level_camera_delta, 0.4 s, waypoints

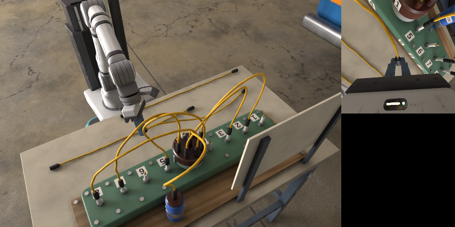R -122 731 557, 20 93 -30, -12 -28 -95, 15. Base. Camera 867, -2 76 65, 100 3 0

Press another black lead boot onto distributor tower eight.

R549458476493528455485 B500500500
